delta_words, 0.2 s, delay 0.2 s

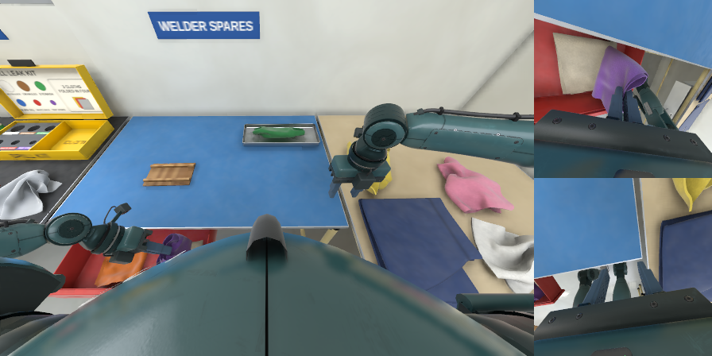R 204 398 265, 0 100 0, 100 0 3, 50. L -286 517 150, 55 83 4, 84 -55 1, 5. Base. Head 0 52. Camera 1335, 0 78 62, 100 0 0

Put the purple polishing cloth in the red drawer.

L right 4 down 5 tipright 9 close 1 B500500500
